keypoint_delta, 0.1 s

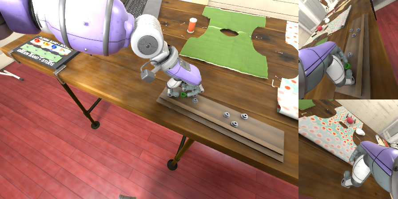R 576 274 1, 1 100 0, 54 0 84, 19, tips 17 23 106, 17 71 108, 6 43 74, -10 40 66. L 106 353 260, 4 100 0, -100 4 2, 12, tips 17 -28 106, 18 -66 108, 7 -44 74, -10 -40 66. Base. Head 11 55. Camera 355, 0 82 57, 100 0 0

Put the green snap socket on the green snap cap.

R500500500502500504497500496t500500501i499500500m500500500r500500499 L500500500504501500495501500t500498500i500503500m500501499r500500500 B500500500
